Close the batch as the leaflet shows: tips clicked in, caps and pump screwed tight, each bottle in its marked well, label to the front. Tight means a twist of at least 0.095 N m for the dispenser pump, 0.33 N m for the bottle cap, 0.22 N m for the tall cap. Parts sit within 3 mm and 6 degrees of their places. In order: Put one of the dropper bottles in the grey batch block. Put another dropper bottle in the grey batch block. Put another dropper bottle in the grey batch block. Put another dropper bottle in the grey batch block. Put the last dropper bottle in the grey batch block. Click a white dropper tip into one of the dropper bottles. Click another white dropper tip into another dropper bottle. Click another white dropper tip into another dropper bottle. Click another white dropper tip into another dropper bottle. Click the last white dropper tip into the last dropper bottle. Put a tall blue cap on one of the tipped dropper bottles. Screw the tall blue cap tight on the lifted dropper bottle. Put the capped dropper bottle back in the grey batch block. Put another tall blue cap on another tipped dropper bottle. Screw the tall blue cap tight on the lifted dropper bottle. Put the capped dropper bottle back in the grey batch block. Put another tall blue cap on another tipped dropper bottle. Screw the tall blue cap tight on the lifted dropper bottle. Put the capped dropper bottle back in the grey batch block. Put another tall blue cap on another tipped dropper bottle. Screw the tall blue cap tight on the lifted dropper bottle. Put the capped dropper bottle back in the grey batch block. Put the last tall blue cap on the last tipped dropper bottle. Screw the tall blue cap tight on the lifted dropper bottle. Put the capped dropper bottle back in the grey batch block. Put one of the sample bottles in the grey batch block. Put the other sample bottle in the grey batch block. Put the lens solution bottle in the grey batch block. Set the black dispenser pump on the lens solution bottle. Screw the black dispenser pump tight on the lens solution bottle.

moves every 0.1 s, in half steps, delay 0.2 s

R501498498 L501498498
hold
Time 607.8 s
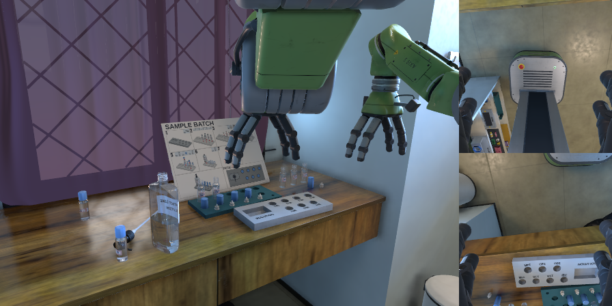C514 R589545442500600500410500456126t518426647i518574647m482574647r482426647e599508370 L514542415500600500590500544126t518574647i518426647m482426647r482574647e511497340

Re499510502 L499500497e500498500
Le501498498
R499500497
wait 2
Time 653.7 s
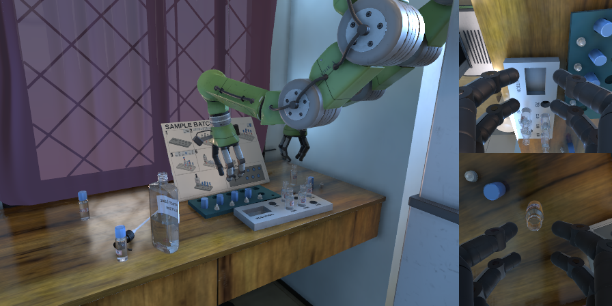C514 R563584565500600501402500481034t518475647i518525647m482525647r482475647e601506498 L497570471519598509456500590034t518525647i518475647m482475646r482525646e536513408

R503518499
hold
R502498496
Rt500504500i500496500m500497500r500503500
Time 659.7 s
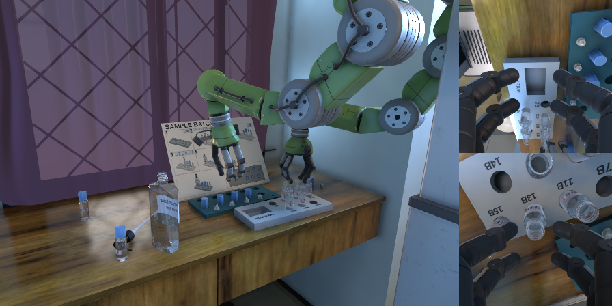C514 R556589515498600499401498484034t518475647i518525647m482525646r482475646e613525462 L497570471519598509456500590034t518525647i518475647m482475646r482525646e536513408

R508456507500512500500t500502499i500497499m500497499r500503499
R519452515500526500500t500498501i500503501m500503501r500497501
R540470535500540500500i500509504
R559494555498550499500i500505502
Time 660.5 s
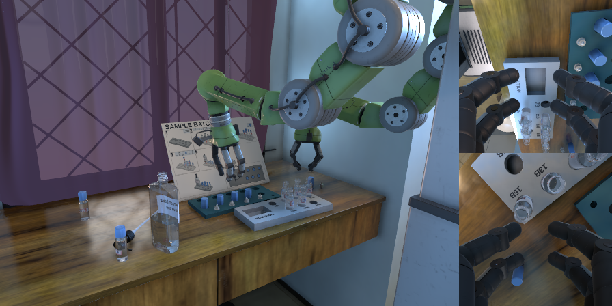C514 R567580526498600499402499521026t518479646i518521647m482521646r482479646e616524465 L497570471519598509456500590034t518525647i518475647m482475646r482525646e536513408

R579516572501562498500
R578520569501562498500
R569534562503562499500
R556550553504558497500
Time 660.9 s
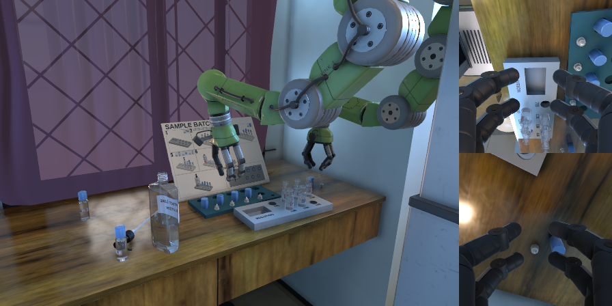C514 R583584541499600499422500562027t518478646i518521647m482521646r482479646e618524472 L497570471519598509456500590034t518525647i518475647m482475646r482525646e536513408

R533558531504546497500
R514552512503534499500
R504532500502518501500
hold
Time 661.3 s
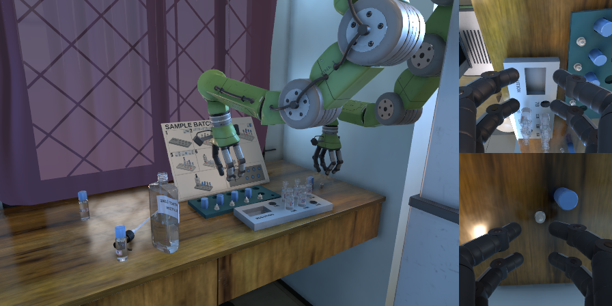C514 R595594553500600500453500588027t518478646i518521647m482522646r482478646e619522480 L498570472519598509456500590034t518525647i518475647m482475646r482525646e536513408

R499500497
hold
R498502499501500498500
R499516502
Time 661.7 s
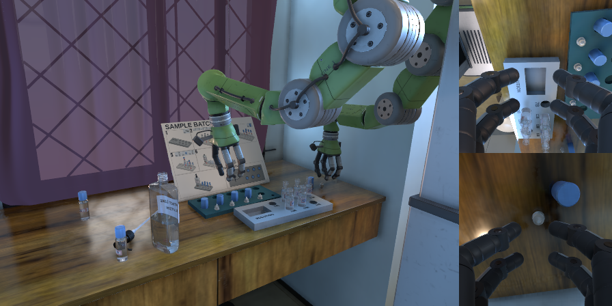C514 R596598553500600500460500592027t518478646i518521647m482522646r482478646e619522480 L497570471519598509456500590034t518525647i518475647m482475646r482525646e536513408

R499532506
R500540504
R502534501t500502500i500497500m500498500r500502500
R502520496t500504500i500495500m500496500r500504500
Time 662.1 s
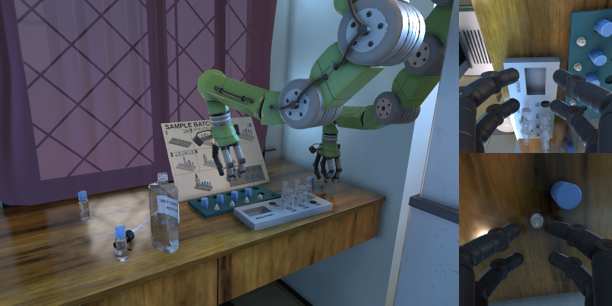C514 R595602554501600500460500592027t518478646i518521647m482522646r482478646e618522482 L497570471519598509456500590034t518525647i518475647m482475646r482525646e536513408

Rt500504500
Rt500504500i500495500m500496500r500504500
Rt500504500m500496500r500504500
hold
